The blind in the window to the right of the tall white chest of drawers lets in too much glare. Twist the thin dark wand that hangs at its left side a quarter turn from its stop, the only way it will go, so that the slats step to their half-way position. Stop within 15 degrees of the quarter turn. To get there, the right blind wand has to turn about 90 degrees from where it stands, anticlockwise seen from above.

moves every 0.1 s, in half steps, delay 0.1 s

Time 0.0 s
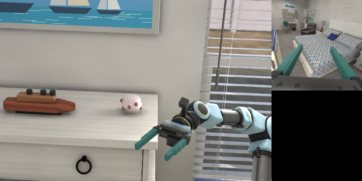C521 R511633485444506417417499556080e619661579

hold
R500494500
R501482498e500482500
R501466498e500464500
R501454498e500456500
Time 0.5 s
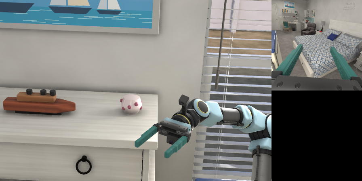C521 R511630485444506417417499556080e619660579

R500446500e500454496
R501452498e499458497
R500462500e500462500
R500462500e502462501
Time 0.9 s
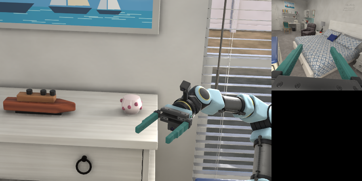C521 R511619485444506417417499556080e619650578

R502462501e501462503
R501472498e502466505
hold
hold
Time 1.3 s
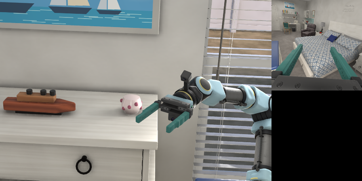C521 R511613485444506417417499556080e619642579

hold
hold
hold
R483502523500506500500
R463504546502514501500
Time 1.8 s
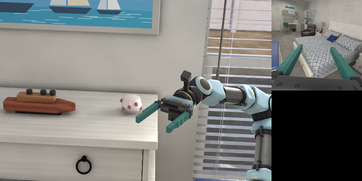C521 R511613485444506417417499556080e619641579

R447508567501522503500
R436512581501526503500
R430514596501530503500
R427512606501534503500
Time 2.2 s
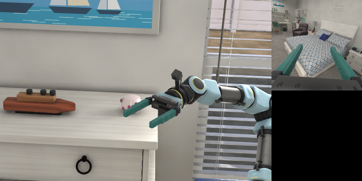C521 R500615499432506427426498568080e621641578

R430514610502536501500
R433514612502536501500e504482484
R438514615501538503500e502484485
R442512616501538503500e500478479
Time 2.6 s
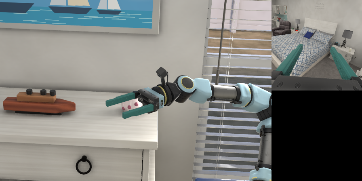C521 R484618523416505446446496584080e622638575

R451512617500540500500e501472473
R456512620500540500500e499470469
R464512622500540500500e497468469
R471512621498542499500
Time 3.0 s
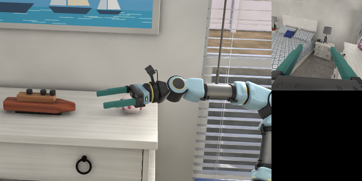C521 R472622549404505473472496596080e622633570

R481512620497542501500
R487512621500542500500
R496510622498544499500
R505510618498544499500
